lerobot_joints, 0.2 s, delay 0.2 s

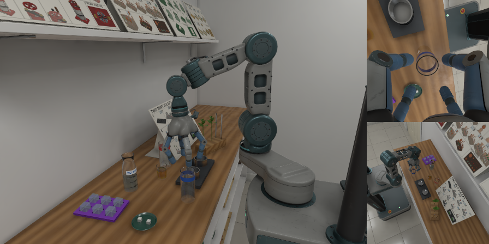R joints 48 -65 -5 125 -6 65 -97, 403 -29 183, -12 1 -99, -49 87 7, 77, tips 0 -48 158, 48 0 158, 0 48 157, -48 0 158. Torso joints 582. Base. Camera 148 696 564, 32 -90 -31, -94 -33 -2
{"j1.pos": 48.1, "j2.pos": -65.5, "j3.pos": -4.7, "j4.pos": 125.4, "j5.pos": -6.4, "j6.pos": 65.4, "j7.pos": -96.8, "grip.pos": 48, "thumb_x.pos": 0.0, "thumb_y.pos": -48.4, "thumb_z.pos": 157.6, "index_x.pos": 48.2, "index_y.pos": 0.0, "index_z.pos": 157.8, "middle_x.pos": 0.0, "middle_y.pos": 47.8, "middle_z.pos": 157.0, "ring_x.pos": -48.0, "ring_y.pos": 0.0, "ring_z.pos": 157.6, "t1.pos": 582.0, "forward.pos": 0.0, "left.pos": 0.0, "turn_left.pos": 0.0}

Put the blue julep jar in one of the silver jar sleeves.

{"j1.pos": 47.9, "j2.pos": -66.2, "j3.pos": 2.7, "j4.pos": 133.0, "j5.pos": -4.4, "j6.pos": 50.3, "j7.pos": -98.4, "grip.pos": 48, "thumb_x.pos": 0.0, "thumb_y.pos": -48.1, "thumb_z.pos": 157.6, "index_x.pos": 48.5, "index_y.pos": 0.0, "index_z.pos": 157.8, "middle_x.pos": 0.0, "middle_y.pos": 48.0, "middle_z.pos": 156.9, "ring_x.pos": -48.2, "ring_y.pos": 0.0, "ring_z.pos": 157.6, "t1.pos": 582.0, "forward.pos": 0.0, "left.pos": 0.0, "turn_left.pos": 0.0}
